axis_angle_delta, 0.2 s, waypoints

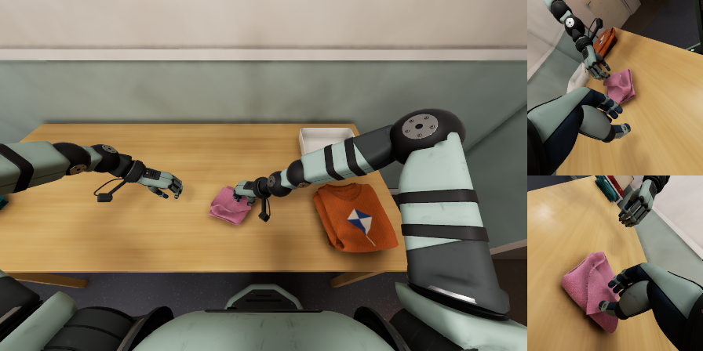R 440 72 70, 6 12 -99, 41 90 14, 26, tips 12 20 104, 18 59 105, 3 59 106, -10 59 102. L 431 306 121, 0 0 -100, -12 99 0, 20, tips 12 -23 104, 18 -56 105, 4 -55 105, -11 -56 102. Base. Head 0 52. Camera 129 2 618, 61 0 -79, 0 -100 0

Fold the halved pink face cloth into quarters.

right position: -0.5 -1.1 -1.5; rotation: 0.30 -0.09 -0.95 4.7; gripper: 2.6; thumb: 0.0 0.0 0.0; index: 0.0 0.0 0.0; middle: 0.0 0.0 0.0; ring: 0.0 0.0 0.0
left position: 0.7 1.7 0.7; rotation: 0.21 0.03 0.98 2.0; gripper: 1.9; thumb: 0.0 0.0 0.0; middle: 0.0 0.0 0.0; ring: 0.0 0.0 0.0
